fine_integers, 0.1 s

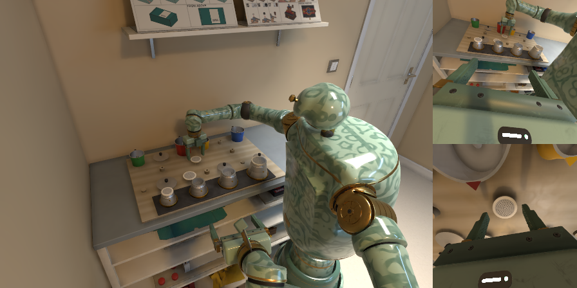R 505 -416 913, -1 1 -100, -88 -47 0, 71. L 401 181 1089, 16 -93 -32, -98 -17 2, 110. Base. Camera 487 629 1637, -7 -84 -53, -100 8 0
50469,-41561,91328,-26932,16110,154,7125,40099,18081,108940,15970,-13172,11282,11000,0,0,0

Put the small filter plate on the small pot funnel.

50774,-41784,91039,-26963,16116,34,7125,40084,18094,108942,15957,-13174,11289,11000,20,4,2
